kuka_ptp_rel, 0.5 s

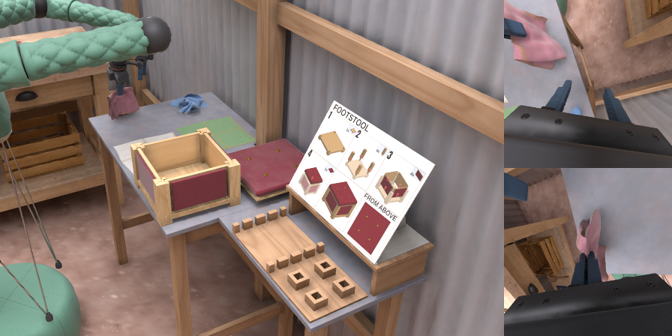R joints 97 9 -113 104 90 -52 92, 634 219 118, 0 25 -97, 2 -97 -25, 3. L joints 80 52 -89 99 -91 90 17, 765 306 135, -17 0 -98, 50 86 -9, 60. Torso joints 723. Base. Camera 44 -1941 1103, 42 74 -53, 87 -49 1

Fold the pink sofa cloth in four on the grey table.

R: PTP_REL {A1 2.39, A2 -1.05, A3 -2.64, A4 0.01, A5 2.05, A6 2.85, A7 -0.12}
R: GRIP(4.3)
L: PTP_REL {A1 -0.01, A2 -0.05, A3 -0.01, A4 -0.02, A5 -0.02, A6 0.01, A7 0.03}
